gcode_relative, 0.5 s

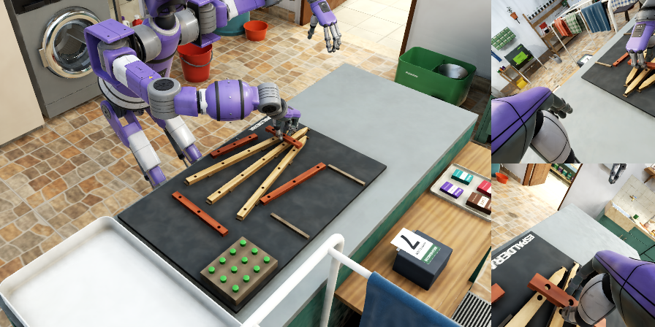R 586 60 67, 0 0 -100, 0 100 0, 15, tips 15 32 124, 24 62 125, 6 62 125, -10 42 56. L 472 388 229, 0 0 -100, -97 25 0, 96, tips 15 12 123, 21 -106 124, 4 -106 125, -13 -107 122. Base. Camera 1337 -927 1007, -52 55 -65, 73 68 0

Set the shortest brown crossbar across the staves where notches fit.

T1 G91 G1 X1.6 Y-0.9 Z-12.1 A0.0 B0.0 C0.0 S0.4
